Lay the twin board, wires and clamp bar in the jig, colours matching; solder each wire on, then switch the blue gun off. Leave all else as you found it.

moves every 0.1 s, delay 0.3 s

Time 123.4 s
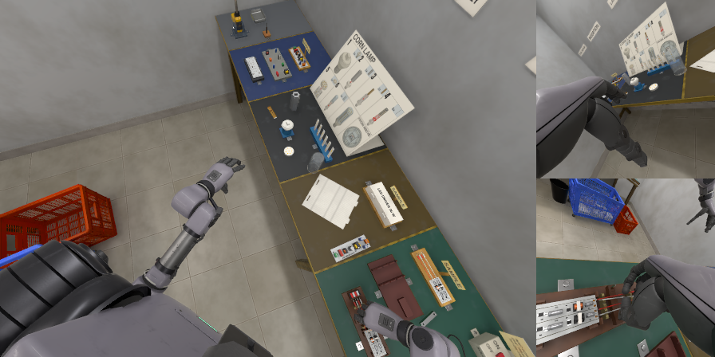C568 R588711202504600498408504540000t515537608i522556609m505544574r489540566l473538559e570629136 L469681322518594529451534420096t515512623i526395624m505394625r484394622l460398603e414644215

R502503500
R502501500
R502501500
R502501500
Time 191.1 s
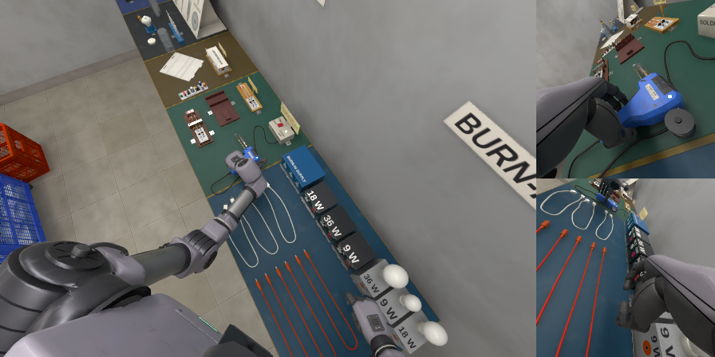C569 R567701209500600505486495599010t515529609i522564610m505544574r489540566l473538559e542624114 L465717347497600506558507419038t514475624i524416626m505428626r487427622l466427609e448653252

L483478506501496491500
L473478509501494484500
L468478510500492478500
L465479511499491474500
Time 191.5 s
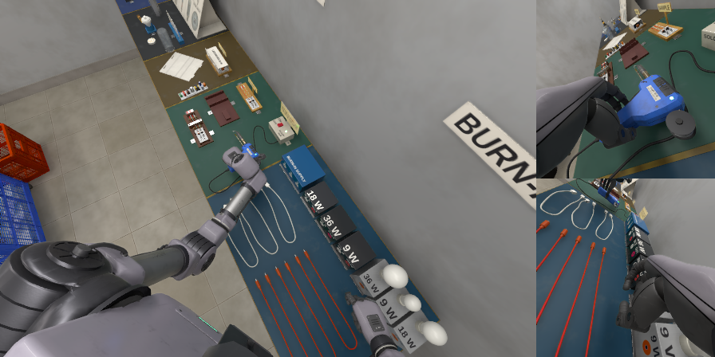C569 R567701209500600505486495599010t515529609i522564610m505544574r489540566l473538559e542624114 L463709348501600506560504420038t514475624i524416626m505428626r487427622l466427609e446654251

L466482510499490473500
L467484510498490472500
L467486510497491471500
L467486510495492471500
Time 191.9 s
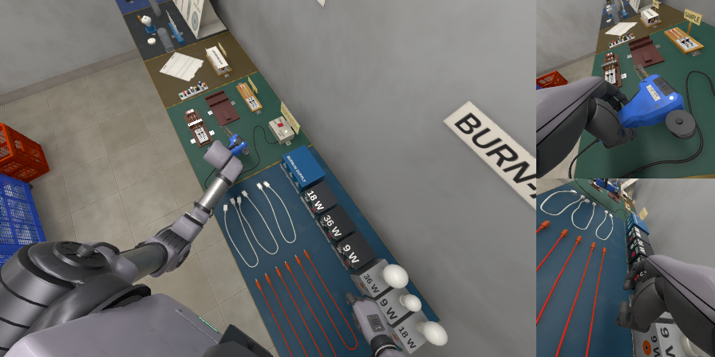C569 R567701209500600505486495599010t515529609i522564610m505544574r489540566l473538559e542624114 L452701352531595508567484428038t514475624i524416626m505428626r487427622l466427609e428654252

L467486510494492471500
L467486510494493473500
L466487510494494474500
L467487510494495477500
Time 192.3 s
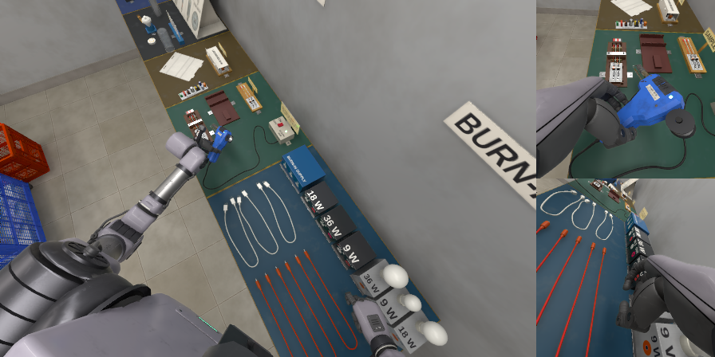C569 R567701209499600505486495599010t515529609i522564610m505544574r489540566l473538559e542624114 L440694356565576509563453438037t515475624i524416626m505428626r487427622l466427609e397645258

L470487511495496482500
L476489509497497488500
L482492507499499492500
L491496503
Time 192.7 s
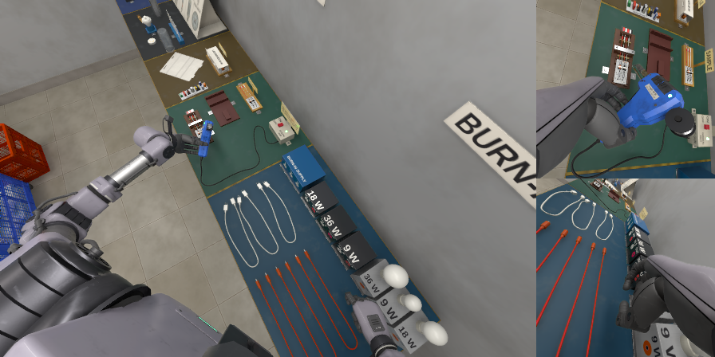C569 R567701209499600505486495599010t515529609i522564610m505544574r489540566l473538559e542624114 L428688360586550510547429448037t515474623i524416626m505428626r487427622l466427609e374625265

L496498502500500499500
L500499500
hold
hold
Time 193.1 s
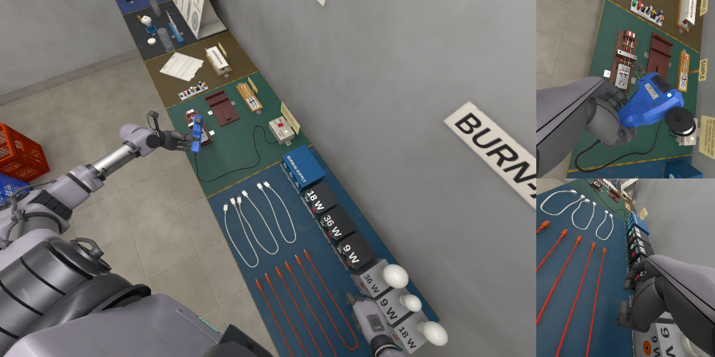C569 R567701209500600505486495599010t515529609i522564610m505544574r489540566l473538559e542624114 L422685362591541510540424450037t515474623i524416626m505428626r487427622l466427609e369615269

Lt505469489
hold
hold
hold
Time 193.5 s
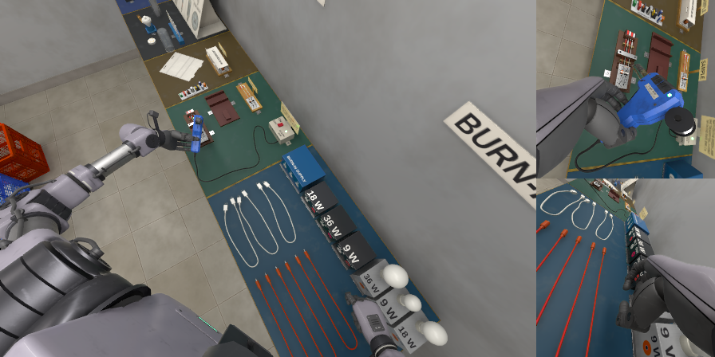C569 R567701209500600505486495599010t515529609i522564610m505544574r489540566l473538559e542624114 L422685362591541510540423450037t515474623i524416626m505428626r487427622l466427609e368615269

Lt502470489
hold
hold
hold
hold
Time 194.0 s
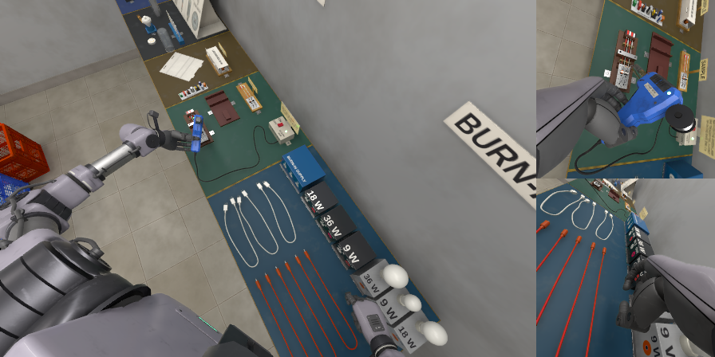C569 R567701209500600505486495599010t515529609i522564610m505544574r489540566l473538559e542624114 L422685362591541510540423450037t517474624i524416626m505428626r487427622l466427609e368615269

hold
L496505501
L494510501
L494511501
L495510501
L496508501
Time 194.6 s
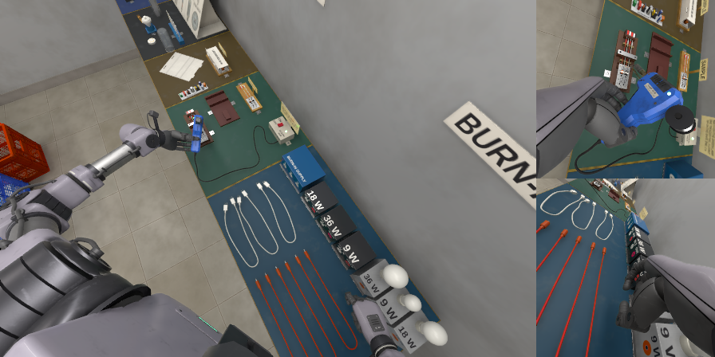C569 R567701209500600505486495599010t515529609i522564610m505544574r489540566l473538559e542624114 L421685362591541510540423450037t516474624i524416626m505428626r487427622l466427609e369616269

L499506500
hold
L500501500
hold
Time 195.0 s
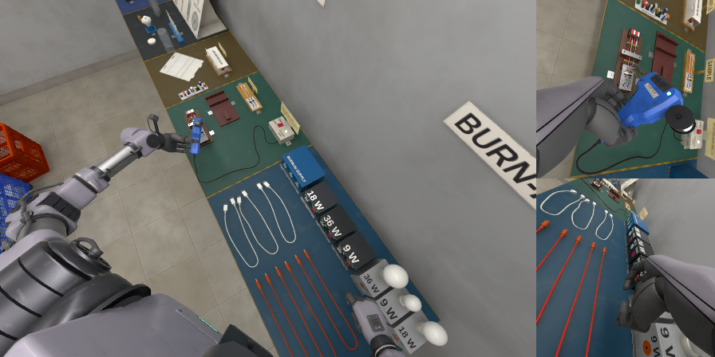C569 R567701209500600505486495599010t515529609i522564610m505544574r489540566l473538559e542624114 L419690362591541510540423450037t516474624i524416626m505428626r487427622l466427609e371619269

hold
hold
hold
hold
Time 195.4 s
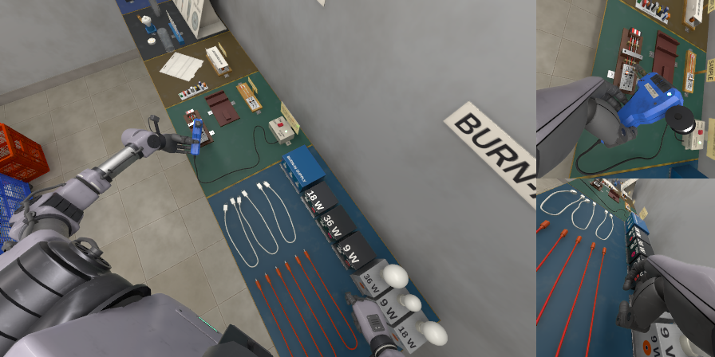C569 R567701209500600505486495599010t515529609i522564610m505544574r489540566l473538559e542624114 L419691362591541510540423450037t516474624i524416626m505428626r487427622l466427609e372620269

hold
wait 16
L499500501
L499499501
L500495501
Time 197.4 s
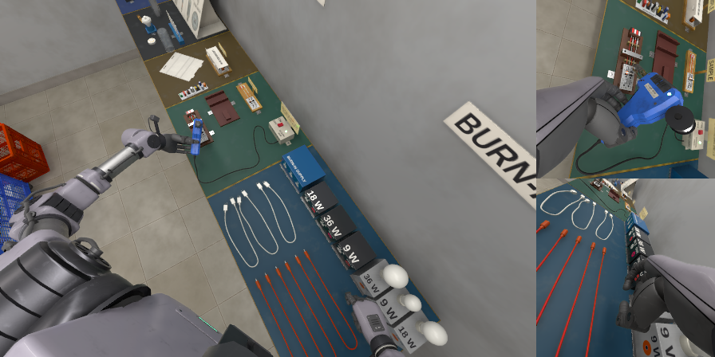C569 R567701209500600505486495599010t515529609i522564610m505544574r489540566l473538559e542624114 L419691362591541510540423450037t516474624i524416626m505428626r487427622l466427609e372620269

L501491500
L503488501
L504487503
L503491503
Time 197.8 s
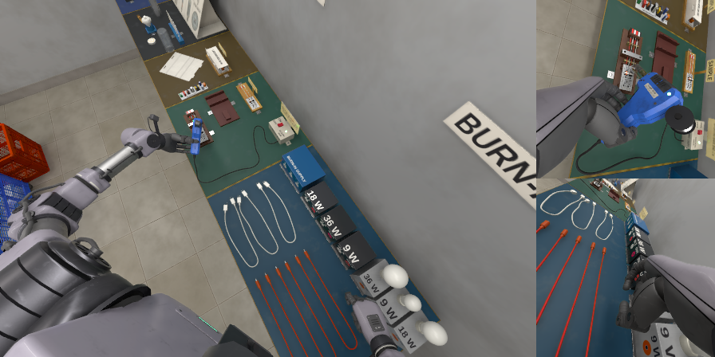C569 R567701209500600505486495599010t515529609i522564610m505544574r489540566l473538559e542624114 L419690362591541510540423450037t516474624i524416626m505428626r487427622l466427609e371619269

hold
hold
hold
hold
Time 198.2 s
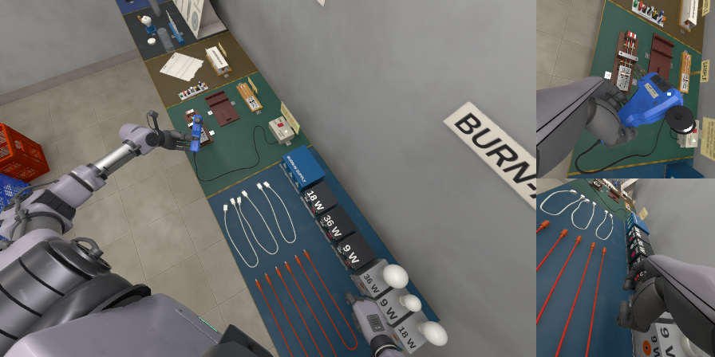C569 R567701209500600505486495599010t515529609i522564610m505544574r489540566l473538559e542624114 L421686363591541510540423450037t516474624i524416626m505428626r487427622l466427609e370617270

hold
hold
L499499501
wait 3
L501493500
L503488499501500501500
L511493496502501504500
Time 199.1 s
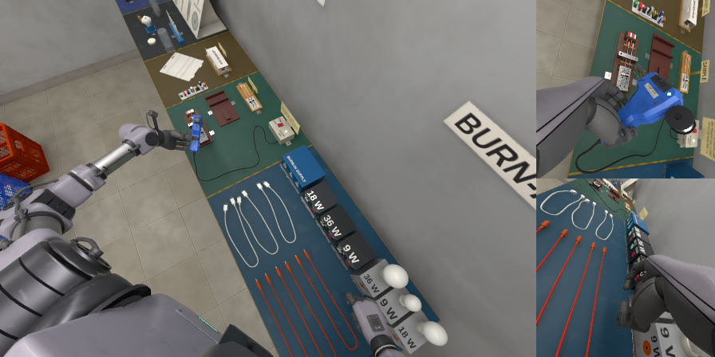C569 R567701209500600505486495599010t515529609i522564610m505544574r489540566l473538559e542624114 L420686363591541510540423450037t516474624i524416626m505428626r487427622l466427609e369616270

L522503492503501508500
L532510489504502514500
L536511488506503519500
L538511488508504524500
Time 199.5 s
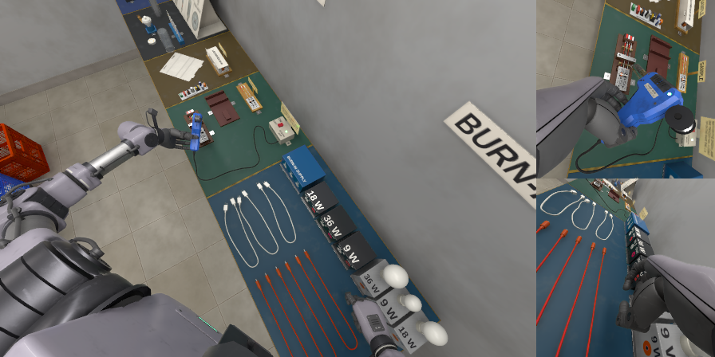C569 R567701209500600505486495599010t515529609i522564610m505544574r489540566l473538559e542624114 L422683363590543510542425449037t516474624i524416626m505428626r487427622l466427609e368614269

L538511488509505527500
L538511489508507529500
L539512489507508530500
L539514488506508530500
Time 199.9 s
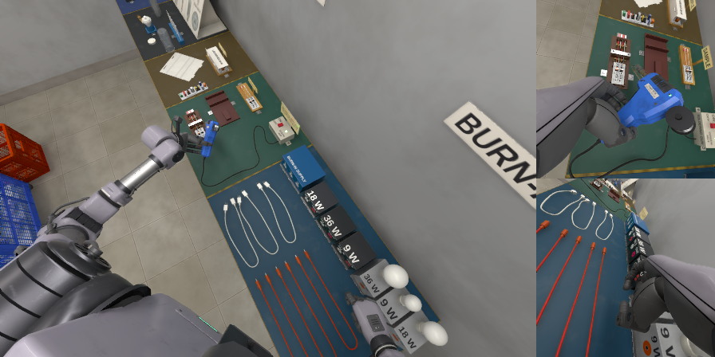C569 R567701209500600505486495599010t515529609i522564610m505544574r489540566l473538559e542624114 L435689358576565510557442442037t516474624i524416626m505428626r487427622l466427609e381633261

L538518487505509530500
L536523488503509530500
L534528490503510530500
L530532491502509525500
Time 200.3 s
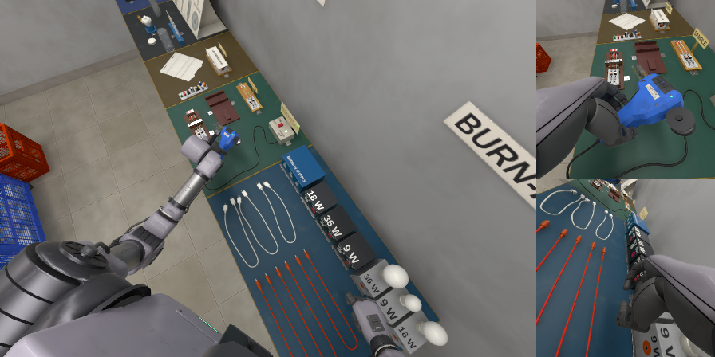C569 R567701209500600505486495599010t515529609i522564610m505544574r489540566l473538559e542624114 L449695353544589512568476431037t516474624i524416626m505428626r487427622l466427609e415652253

L523533492501507519500
L515529495500505513500
L509523498500503507500
L503519500
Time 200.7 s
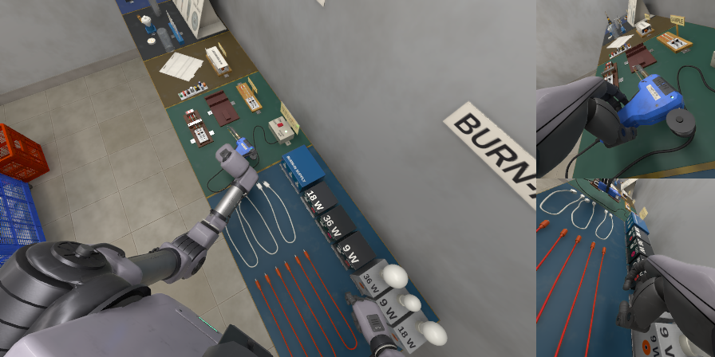C569 R567701209500600505486495599010t515529609i522564610m505544574r489540566l473538559e542624114 L461706349507599512562505422037t515474624i524416626m505428626r487427622l466427609e442654248

L501515500
L500508500
hold
hold
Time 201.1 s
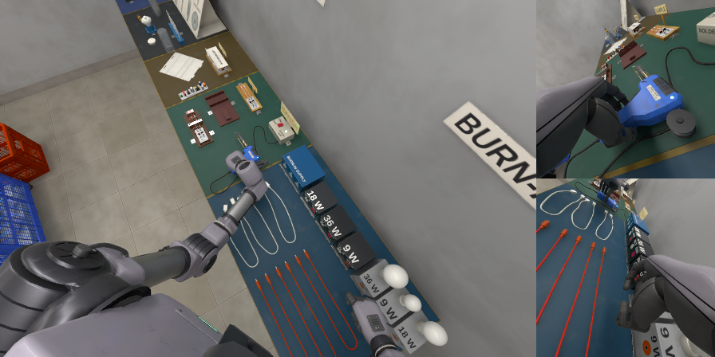C569 R567701209500600505486495599010t515529609i522564610m505544574r489540566l473538559e542624114 L465717347494599512557513419037t515475624i524416626m505428626r487427622l466427609e448653250

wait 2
L500501500t503475492i499512499m500514495
Lt501490498i500504500m500506499
Lt500501500i500499500m500500501
Lm500499500r500499500l500499500
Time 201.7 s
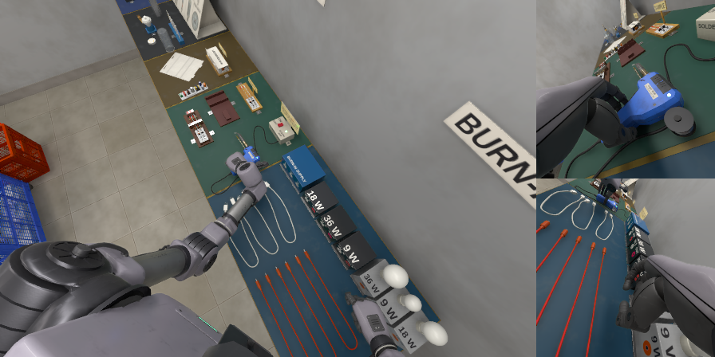C569 R567701209500600505486495599010t515529609i522564610m505544574r489540566l473538559e542624114 L465719347495599512557513419037t515474624i524416626m505428626r487427622l466427609e448653250

Li500503500r500498500l500498500
Lt500499499i500504500m500499499
Lt500501500i500502501m500497500r500497500l499497500
Lt500507500i500499501m500492500r499493500l499493500
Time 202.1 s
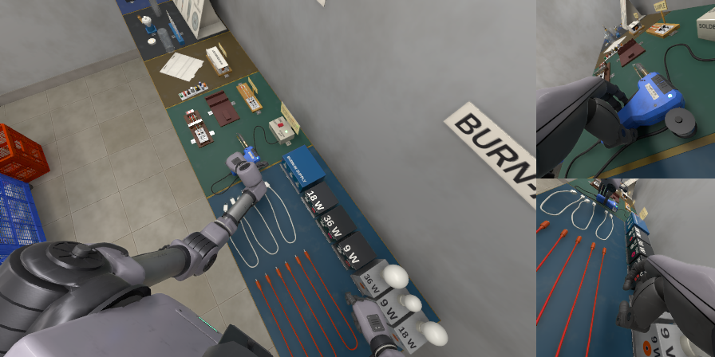C569 R567701209500600505486495599010t515529609i522564610m505544574r489540566l473538559e542624114 L465719347495599512558513419044t515477624i524410625m505427627r487427622l466427609e448653250

Lt500515500i500495500m500489499r499490500l498492500
Lt500518500i501492499m500490499r499490500l499493500
Lt500518500i501492499
Lt499514500i500497500l500498500
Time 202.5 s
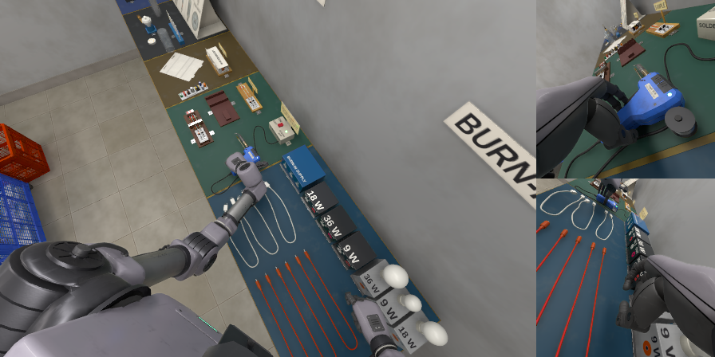C569 R567701209500600505486495599010t515529609i522564610m505544574r489540566l473538559e542624114 L465719347495599512558513419048t515479624i525409626m505423626r487423622l466423609e448653250

Li500502500l500498500
L499501500497499499500t499508499i500504500l500498500
L499501501494498498500i500504500
L498500503492497497500t499504499i500503500
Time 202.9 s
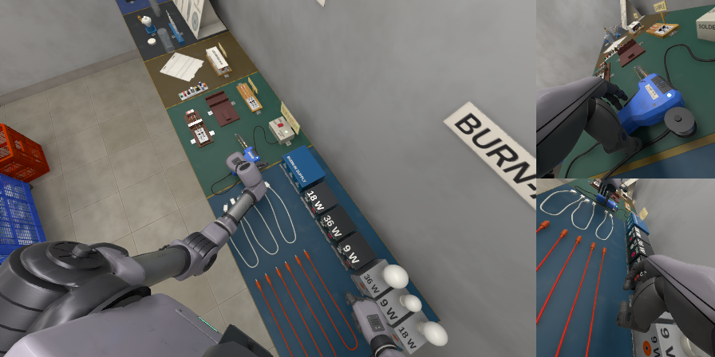C569 R567701209500600505486495599010t515529609i522564610m505544574r489540566l473538559e542624114 L465719348495599512558513419072t516494624i525400625m505414625r486414622l464416609e448653250

L498499504492497496500t500497500i500503500
Lt500493501
L500499501498500499500t500493501i500503500
hold
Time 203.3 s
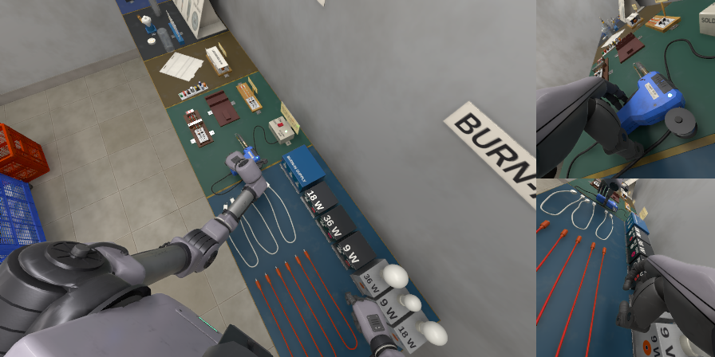C569 R567701209500600505486495599010t515529609i522564610m505544574r489540566l473538559e542624114 L465719348498600505560505420076t515501623i525405625m505413625r486413622l464414609e448653253

Li500503500
Lm500501500r500501500l500501500
Lt500496500i500505500m500505500r500505500l501505500
Li499506500
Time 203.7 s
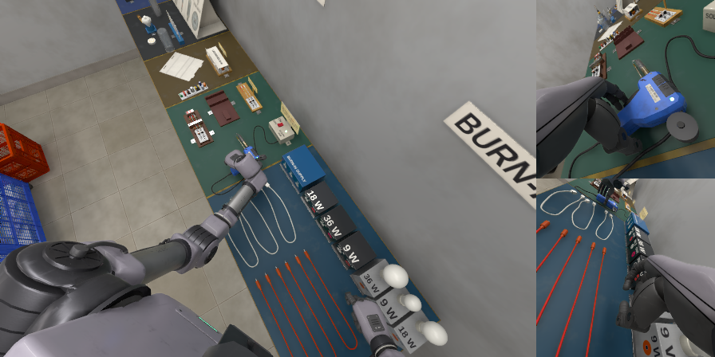C569 R567701209500600505486495599010t515529609i522564610m505544574r489540566l473538559e542624114 L465719348500600500561500421068t515494624i525409625m505413625r486413622l464414609e448652255

Lt500496500m500505500r500505500l501504500
Lt500496500i500499500m500505500r500505500l501504500
Lt500496500i500499500m500505500r500505500l501505500
Lt500496500i500499500m500505500r500505500
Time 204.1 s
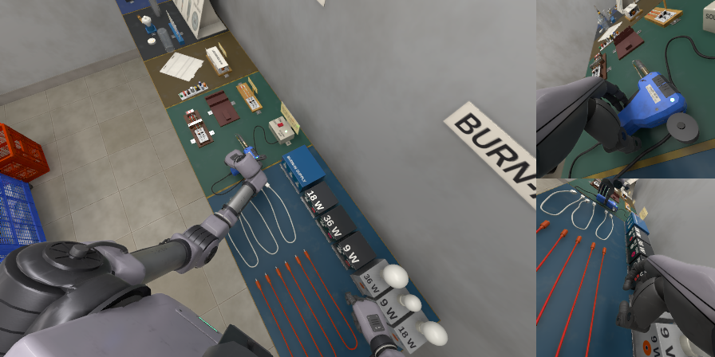C569 R567701209500600505486495599010t515529609i522564610m505544574r489540566l473538559e542624114 L465719348500600500561500421061t515491624i524413625m505417625r486417622l465418609e448652255

L500500500t500496500m500505500r500505500l501504500
Lt500496500m500505500r500505500l501504500
Lt500496500m500505500r500505500l501505500
Lt500496500m500505500r500505500l501505500
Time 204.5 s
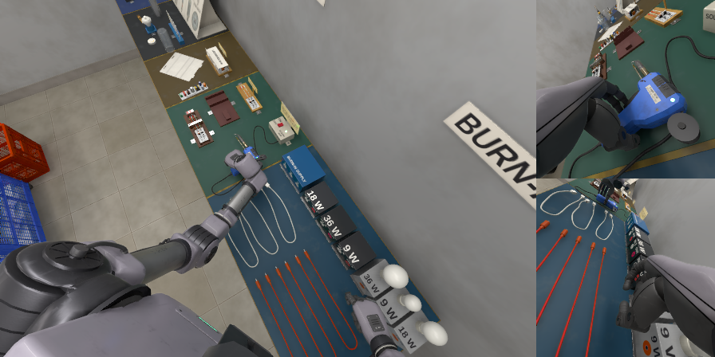C569 R567701209500600505486495599010t515529609i522564610m505544574r489540566l473538559e542624114 L465719348500600500561500421053t515486624i524413625m505423625r487423622l466423609e448652255

Lt500496500m500505500r500505500l501505500
Lt500501500m500505500r500506500l501505500
Lt500501500m500502500r500506500l501505500
Lt501487498i499507500m500502499r500495500l499495500
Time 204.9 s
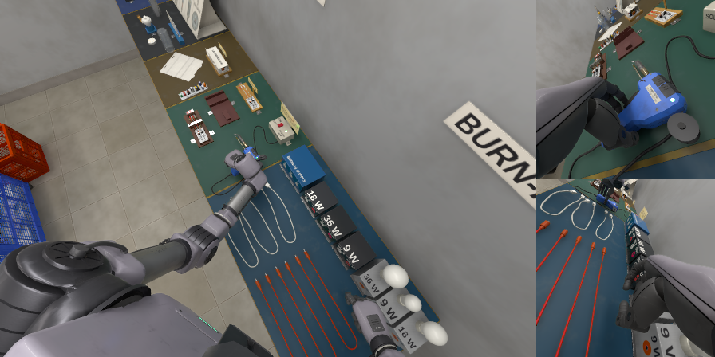C569 R567701209500600505486495599010t515529609i522564610m505544574r489540566l473538559e542624114 L465719348500600500561500421046t515482625i524413625m505429625r487429622l467429609e448652255

Lt502472493i499515500m500505498
Lt503462487i498520498m500509496
Lm500511496
Lt504466488i499519497m500516495r500505499l500502500
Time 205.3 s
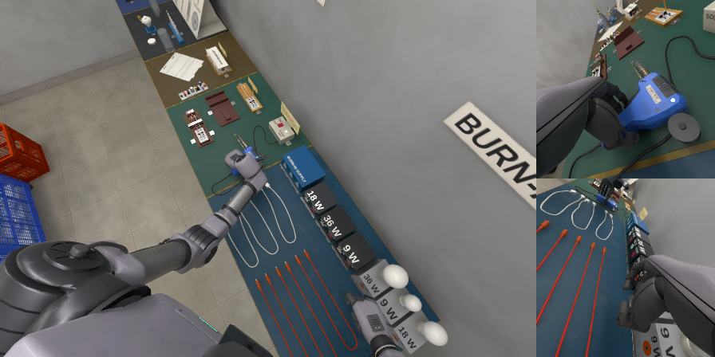C569 R567701209500600505486495599010t515529609i522564610m505544574r489540566l473538559e542624114 L465719348500600500561500421044t515482625i524414625m505432625r488434622l468433610e448652255

Lm500518494
Lm500519494
Lt506466488m500518494r500504499l500501500
hold
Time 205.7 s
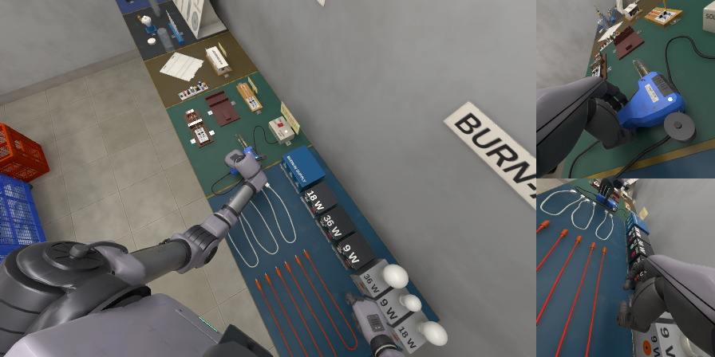C569 R567701209500600505486495599010t515529609i522564610m505544574r489540566l473538559e542624114 L465719348500600500561500421037t514476623i524419625m505429626r487428622l467427609e448652255

hold
hold
L500494500
L500488500
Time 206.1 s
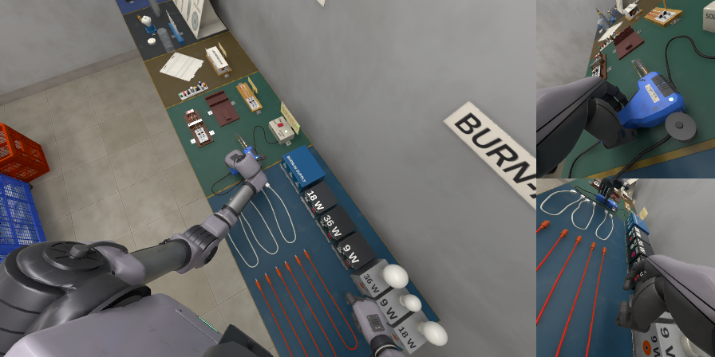C569 R567701209500600505486495599010t515529609i522564610m505544574r489540566l473538559e542624114 L465719348500600500561500421037t515477624i524420625m505430626r487431621l467429609e448652255

L500483501
L499480501
L493478503500498496500
L485479504501496492500
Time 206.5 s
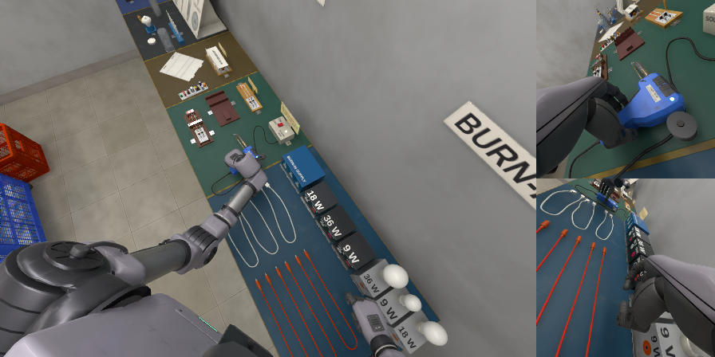C569 R567701209500600505486495599010t515529609i522564610m505544574r489540566l473538559e542624114 L465717348500600500561500421037t515477624i524420625m505430626r487431621l467429609e448653254

L477480507501494486500
L471480509501492480500
L469482510501491476500
L468484510501491474500
